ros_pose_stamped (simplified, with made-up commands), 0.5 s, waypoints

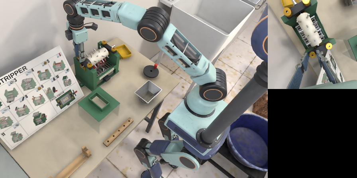R 634 198 945, 0 0 -100, -97 24 0, 34. Base. Camera -7 683 1749, 31 -52 -80, -75 -64 13
pose: {position: {x: 0.6344, y: 0.1979, z: 0.9452}, orientation: {x: 0.618, y: -0.787, z: -0.001, w: 0.001}}
gripper: {position: 0.0338}
base: {forward: 0.0000, left: 0.0000, turn_left: 0.000}

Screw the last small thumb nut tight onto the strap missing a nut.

pose: {position: {x: 0.6343, y: 0.1982, z: 0.9464}, orientation: {x: 0.932, y: -0.363, z: -0.003, w: 0.000}}
base: {forward: 0.0001, left: 0.0000, turn_left: 0.000}
